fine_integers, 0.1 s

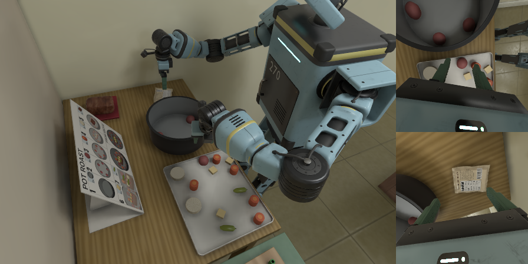R 517 -300 128, 0 0 -100, 0 -100 0, 110. L 399 121 133, -3 -32 -95, -99 12 0, 53. Base. Camera 591 693 808, -19 -66 -72, -98 19 8
51711,-29991,12849,-31410,5,12,11000,39948,12089,13268,19123,-21614,3166,5286,0,0,0

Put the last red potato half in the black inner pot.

51749,-30018,12874,-31414,4,6,11000,39347,13236,8972,18416,-20662,4291,5286,6,-18,0
